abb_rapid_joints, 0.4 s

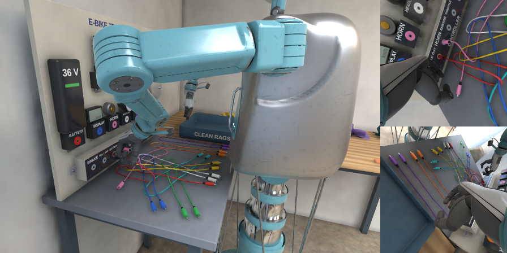R joints 101 69 -117 110 99 -53 -67, 408 -320 130, 18 -29 -94, -13 94 -31, 12, tips 17 28 106, 18 66 108, 6 43 74. L joints 91 35 -123 112 24 -62 77, 481 165 75, 12 28 -95, -91 41 0, 12, tips 18 -28 106, 18 -66 108, 6 -43 74. Torso joints 336. Base. Camera 92 738 429, 26 -92 -30, -96 -29 4
T_ROB_R: MoveAbsJ [101.1,68.6,-117.2,110.1,98.8,-53.0,-66.6], vmax, fine, tool0;
T_ROB_R: g_MoveTo 12.1;
T_ROB_R: Set_thumb [17.3,27.8,106.5];
T_ROB_R: Set_index [17.7,66.3,107.9];
T_ROB_R: Set_middle [6.3,43.5,74.0];
T_ROB_L: MoveAbsJ [90.8,35.4,-122.7,112.4,23.7,-62.3,77.4], vmax, fine, tool0;
T_ROB_L: g_MoveTo 11.8;
T_ROB_L: Set_thumb [17.7,-27.9,106.1];
T_ROB_L: Set_index [17.7,-66.0,107.9];
T_ROB_L: Set_middle [6.1,-43.5,74.1];
Set_torso [336.0];
Set_base [0.0,0.0,0.0];

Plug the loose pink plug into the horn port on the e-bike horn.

T_ROB_R: MoveAbsJ [101.2,68.5,-117.3,110.2,98.7,-53.1,-66.4], vmax, fine, tool0;
T_ROB_R: g_MoveTo 12.6;
T_ROB_R: Set_thumb [17.4,27.4,106.8];
T_ROB_R: Set_index [17.6,66.5,108.0];
T_ROB_R: Set_middle [6.0,43.6,74.7];
T_ROB_L: MoveAbsJ [86.0,31.6,-119.6,107.7,27.0,-74.3,87.6], vmax, fine, tool0;
T_ROB_L: g_MoveTo 12.3;
T_ROB_L: Set_thumb [17.7,-28.0,106.2];
T_ROB_L: Set_index [17.8,-65.9,107.8];
T_ROB_L: Set_middle [6.1,-43.4,73.8];
Set_base [0.2,0.0,0.0];
